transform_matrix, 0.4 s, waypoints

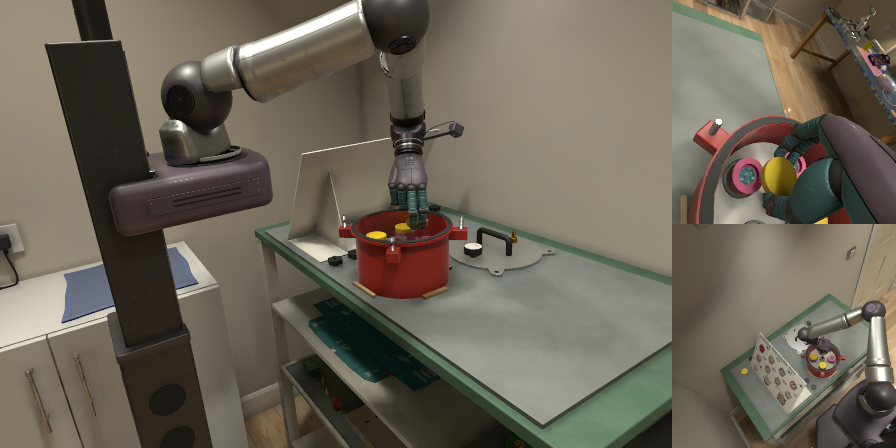R 449 -99 145, 0 -1 -100, -63 -78 0, 37, tips 15 20 124, 24 71 125, 6 72 125, -10 43 56, -22 42 51. Base. Camera -138 -818 471, 45 83 -33, 86 -50 -8
matrix: 0.776 -0.631 0.004 0.449 -0.631 -0.776 -0.005 -0.099 0.007 0.001 -1.000 0.145; gripper: 0.037; thumb: 0.015 0.020 0.124; index: 0.024 0.071 0.125; middle: 0.006 0.072 0.125; ring: -0.010 0.043 0.056; little: -0.022 0.042 0.051
base: 0.000 0.000 0.000

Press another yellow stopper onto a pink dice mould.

matrix: 0.771 -0.637 0.003 0.448 -0.637 -0.771 0.002 -0.092 0.002 -0.004 -1.000 0.139; gripper: 0.022; thumb: 0.016 0.033 0.122; index: 0.024 0.066 0.124; middle: 0.006 0.065 0.123; ring: -0.010 0.042 0.056
